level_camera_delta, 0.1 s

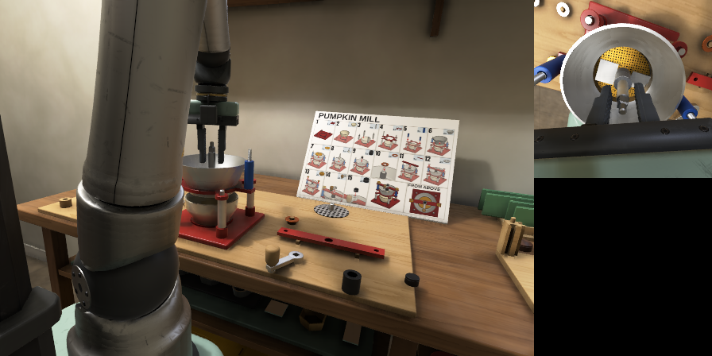R -116 136 658, 0 100 0, 100 0 -1, 29. Base. Camera 1117, 1 26 97, 100 -5 0

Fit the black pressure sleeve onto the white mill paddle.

R500492500 B500500500
